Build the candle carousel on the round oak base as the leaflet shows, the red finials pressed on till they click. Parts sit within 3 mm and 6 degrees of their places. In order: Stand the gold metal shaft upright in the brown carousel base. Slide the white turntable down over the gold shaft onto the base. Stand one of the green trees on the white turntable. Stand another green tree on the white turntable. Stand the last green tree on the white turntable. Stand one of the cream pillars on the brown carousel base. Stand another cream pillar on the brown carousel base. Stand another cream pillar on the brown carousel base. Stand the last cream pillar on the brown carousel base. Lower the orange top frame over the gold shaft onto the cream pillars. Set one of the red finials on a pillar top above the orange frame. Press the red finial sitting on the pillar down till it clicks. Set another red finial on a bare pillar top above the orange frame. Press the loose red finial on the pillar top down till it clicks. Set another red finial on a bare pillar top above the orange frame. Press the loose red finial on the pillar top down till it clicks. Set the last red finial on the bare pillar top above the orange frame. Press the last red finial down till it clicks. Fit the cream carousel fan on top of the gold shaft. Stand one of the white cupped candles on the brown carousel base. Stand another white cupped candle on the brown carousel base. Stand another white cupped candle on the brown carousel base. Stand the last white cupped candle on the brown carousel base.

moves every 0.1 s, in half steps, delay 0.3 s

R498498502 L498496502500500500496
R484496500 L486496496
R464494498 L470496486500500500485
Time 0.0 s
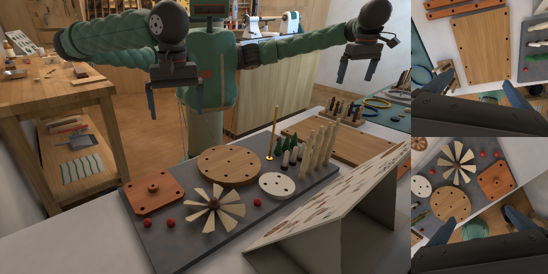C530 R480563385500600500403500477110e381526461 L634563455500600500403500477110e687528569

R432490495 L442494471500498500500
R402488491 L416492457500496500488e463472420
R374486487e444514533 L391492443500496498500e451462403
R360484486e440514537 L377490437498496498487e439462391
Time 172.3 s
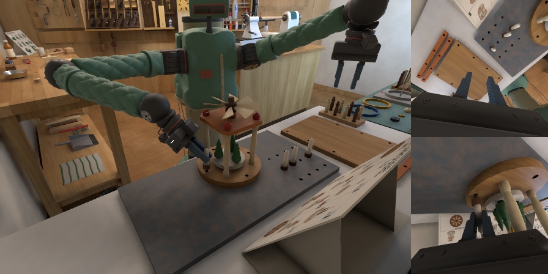C530 R501601387571566476531500595012e357554471 L607557422500600500410500543035e664507536

hold
hold
R502502502
R502506502500500500519
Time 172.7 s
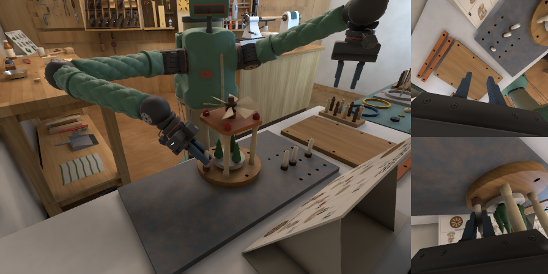C530 R501602387571566476532500595012e357555471 L607557422500600500410500543035e664507536

hold
hold
hold
hold
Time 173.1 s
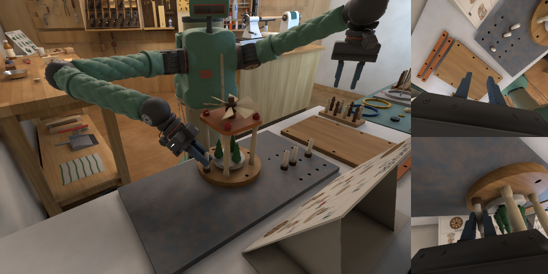C530 R501603387571566476531500595031e357555471 L607557422500600500410500543035e664507536

hold
R488484506e498496502 L490510498494504502500
R470470510e490492510 L478524490488510506500
R444450513502500504500 L466544484482518512500
R424438513502500510500 L456560478474526516500e518550486
R404434503506500518500 L448576475470532520500e524564486
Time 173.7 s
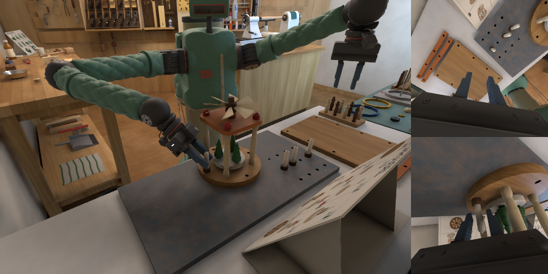C530 R499602388571566476532500595031e355554473 L605559421499600497411500545035e664509536

R392436491508500526500 L440582473466534524497e526576484
R388440483510500532500 L436586471468534528500e526588482
R384444479512500536500 L436588471468536530500e522594480
R386446479512500536500 L440578475472532528500
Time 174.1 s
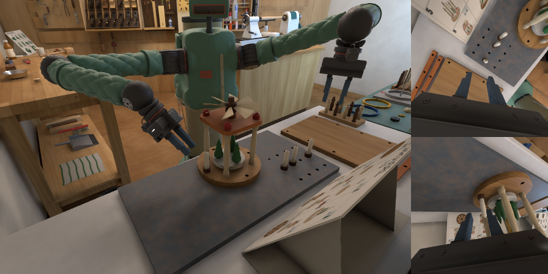C530 R482590389565573478532500595031e347549481 L595572416485597482421500561035e670520535

R386444479512500536500 L448568481478528526500
R384442479512500536500e518460492 L460552484486520520500
R386442479512500536500 L472538488492510512500
R384438479510500538500 L482524492
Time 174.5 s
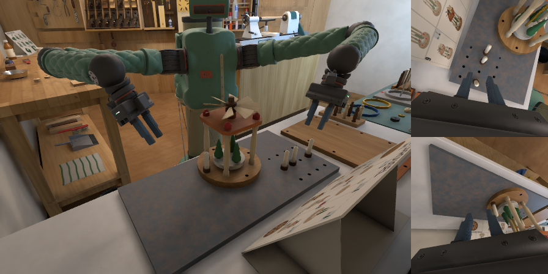C530 R458579384545588485532500595031e346542484 L582590410461587469438500578032e674537532

R384440479510500538500 L490514496
R396444481510500534500e530464482 L498504500498500500500
R410452483510500530500e530466482
R434462489506500524500e526474484
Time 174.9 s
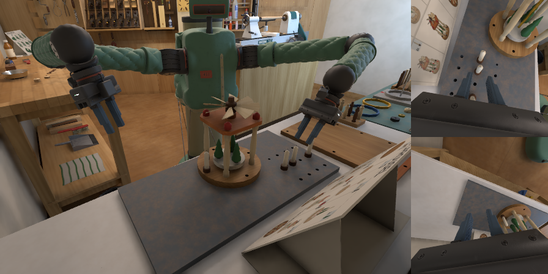C530 R433567379522597492532500595031e348535485 L576598407453582468444500583032e673543530

R452472492504500518500
R472484496
R484488498502500506500
R494492500
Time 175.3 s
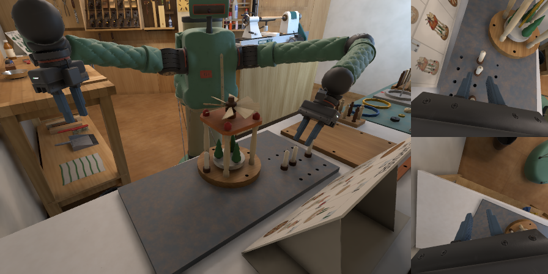C530 R416559376504600498531500595031e350529484 L576598407453582468444500583032e673543530

hold
hold
hold
hold
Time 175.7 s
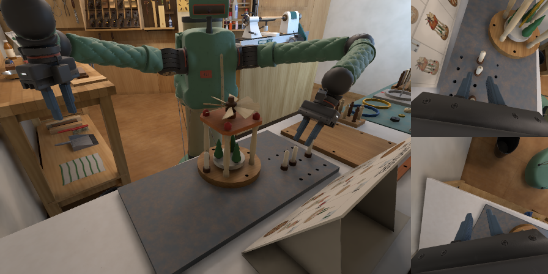C530 R412558375501600500531500595031e351529484 L576598407453582468444500583032e673543530

hold
L504498502
R504496504
hold
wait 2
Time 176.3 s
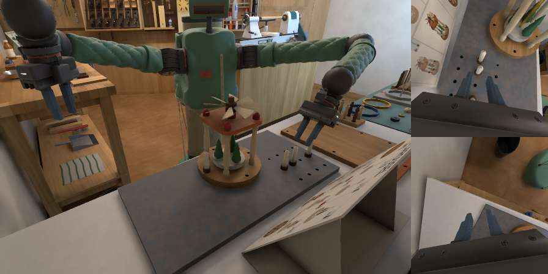C530 R413558375500600500531500595031e351529483 L577598407453582468444500583032e674543530

L490516496e488510478
L480534488500500502500e482516468
L476546484e478520462
L476544484
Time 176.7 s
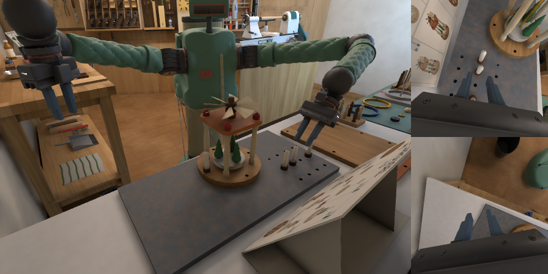C530 R413557375500600500531500595031e351529484 L576599406453582468444500583032e673543529

R502494502 L482530490
L490516494
hold
L498498502
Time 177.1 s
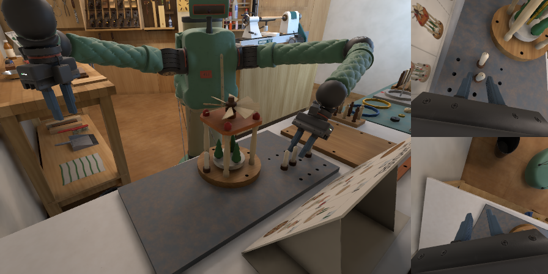C530 R413558375500600500531500595031e351529483 L571609403452582468444499583032e670546524

hold
L500498502500500500468
hold
hold
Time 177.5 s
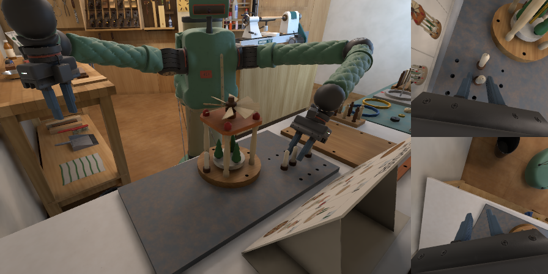C530 R413557375500600500531500595031e351529483 L570609402452582468444500583032e670546523

hold
hold
hold
hold
